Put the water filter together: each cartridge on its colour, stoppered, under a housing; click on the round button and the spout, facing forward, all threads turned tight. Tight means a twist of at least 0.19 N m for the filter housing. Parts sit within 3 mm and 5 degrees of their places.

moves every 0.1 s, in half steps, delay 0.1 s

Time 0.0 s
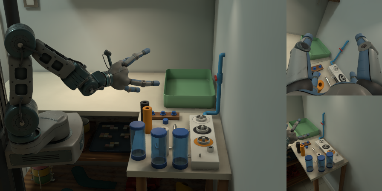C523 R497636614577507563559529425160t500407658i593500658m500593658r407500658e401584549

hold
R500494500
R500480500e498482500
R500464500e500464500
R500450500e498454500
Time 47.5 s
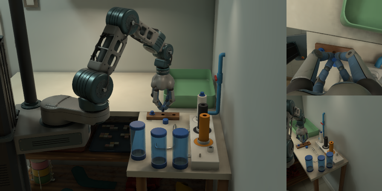C523 R520687646500600501576500435010t500485656i515500656m500515656r485500656e481582603

R524400472
R533408458500496500500
R545420445500492500500
R554436432498488502500
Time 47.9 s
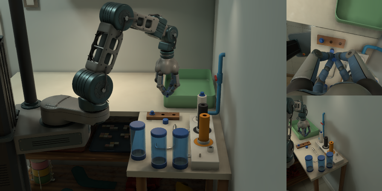C523 R526668639500600501578500437010t500485656i515500656m500515656r485500656e476576594

R561452426498484502500
R565468420500484500500
R567480418500486500500e524514466
R567490416498486500500
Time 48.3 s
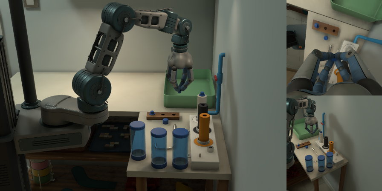C523 R538658624500600501584501445010t500485656i514500656m500515656r485500656e478575587

R569496416498486500500
R567500420500488498500
R563502422500490498500
R550506437500492500500
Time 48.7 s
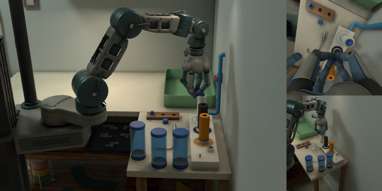C523 R552657606499600501589501454010t500485656i514500656m500515656r485500656e485579581

R530512464500494500500
R513512487
R504506496
hold
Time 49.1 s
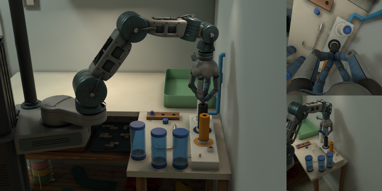C523 R558659599499600501590501457010t500485656i514500656m500515656r485500656e490582579

hold
hold
Rt500511495i485499492m499485492r516499492
R498504502498498498500t500515492i479499487m499479488r522499487
R498508502i478499486m499478487r523499486
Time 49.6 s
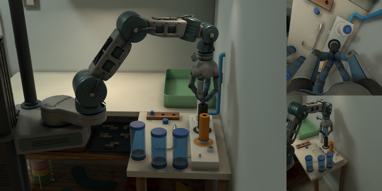C523 R558659599500600501590501457010t500485656i514500656m500515656r485500656e490582579

R498512502t500515491
R500512500r522499486
R500512500i478499487m499478487r522499486
R500512500
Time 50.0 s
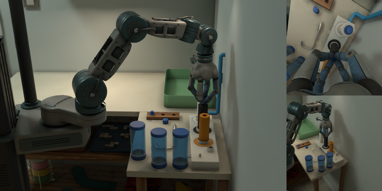C523 R558662599500600500591500458009t500486656i514500656m500514656r486500656e490582579

R500512500
R500512500
R498510500
R498514500
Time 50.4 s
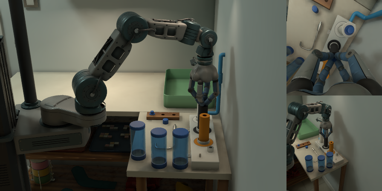C523 R558664599501600500591500458009t500486656i514500656m500514656r486500656e491582579

R500518500
R500524498
R500528498t500514492i478500486m500477486
R502502500
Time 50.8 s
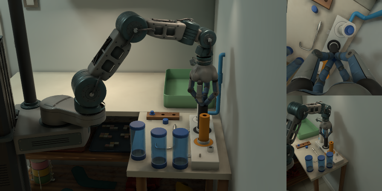C523 R558664600502600500591499458009t500486656i514500656m500514656r486500656e490582579

hold
hold
hold
R500502500
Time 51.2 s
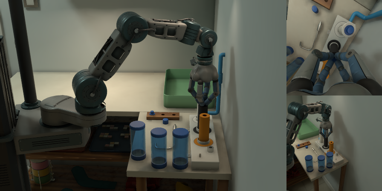C523 R558664599501600500591500458009t500486656i514500656m500514656r486500656e491582579

hold
R498502498t500508496i487500493m500487493r513500493
R498504498t500501500i499500500m500499500r501500500
Rt500498500i502500500m500502500r498500500
Rt500496500i504500500m500504500r496500500
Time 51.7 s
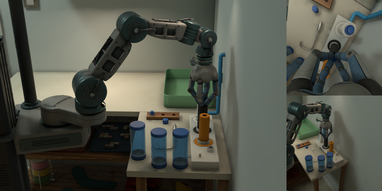C523 R558664599501600500591499458011t500485656i515500656m500515656r485500656e490582579

R500502500t500493500i508500500m500508500r493500500
Rt500491501i510500501m500510501r491500501
Rt500494501m500510501
Ri504500501m500505501
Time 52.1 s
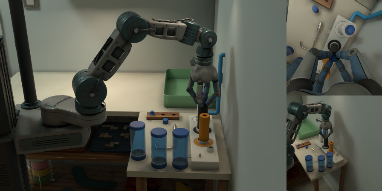C523 R558664599500600500591500458025t500478656i522500657m500522657r478500657e490582579

Ri501500500m500501500r499500500
Rm500499500
R500496502
R496476504
R487452513500498500500
